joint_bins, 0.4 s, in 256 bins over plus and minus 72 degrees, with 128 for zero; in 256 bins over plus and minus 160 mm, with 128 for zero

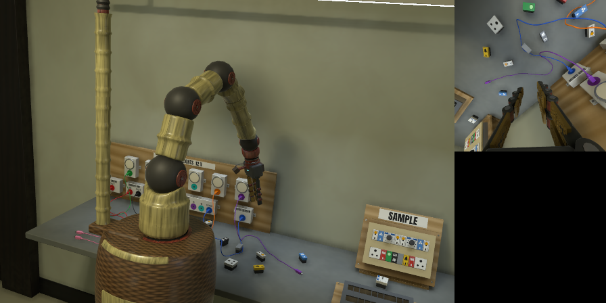R joints 9 19 41 80 -17 30 52, 657 -135 251, 16 -17 -97, 73 69 0, 33. Torso joints 433. Base. Camera -1087 -596 968, 91 32 -27, 35 -93 8

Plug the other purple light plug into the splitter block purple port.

138 136 134 119 119 133 178 63 128 128 128 128
